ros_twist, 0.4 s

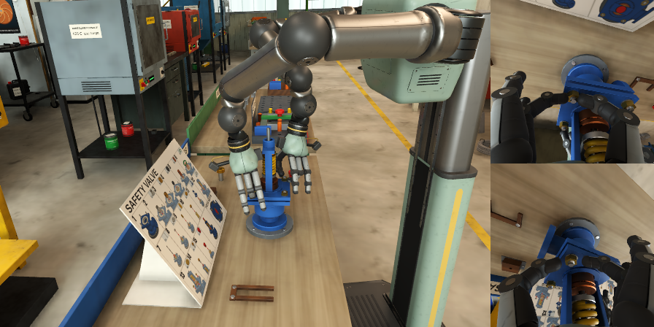R 401 36 918, 24 10 -97, -39 92 0, 28, tips 0 -25 129, 23 87 140, 0 21 131, -23 88 140. L 509 112 917, -20 0 -98, -3 -100 0, 12, tips 0 17 129, 23 -78 146, 0 -13 131, -23 -78 145. Base. Camera 586 1058 1434, -6 -91 -40, -100 8 -4

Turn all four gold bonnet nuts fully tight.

right_twist: {linear: {x: 0.001, y: 0.000, z: -0.001}, angular: {x: 0.00, y: 0.00, z: 0.16}}
right_gripper: {position: 0.030}
right_thumb: {thumb_x: 0.000, thumb_y: 0.004, thumb_z: 0.000}
right_index: {index_x: 0.000, index_y: 0.017, index_z: -0.013}
right_middle: {middle_x: 0.000, middle_y: 0.000, middle_z: 0.000}
right_ring: {ring_x: 0.000, ring_y: 0.020, ring_z: -0.016}
left_twist: {linear: {x: 0.000, y: 0.000, z: 0.000}, angular: {x: 0.00, y: 0.00, z: 0.00}}
left_gripper: {position: 0.000}
left_thumb: {thumb_x: 0.000, thumb_y: 0.000, thumb_z: 0.000}
left_index: {index_x: 0.000, index_y: 0.000, index_z: 0.000}
left_middle: {middle_x: 0.000, middle_y: 0.000, middle_z: 0.000}
left_ring: {ring_x: 0.000, ring_y: 0.000, ring_z: 0.000}
cmd_vel: {linear: {x: 0.000, y: 0.000}, angular: {z: 0.000}}
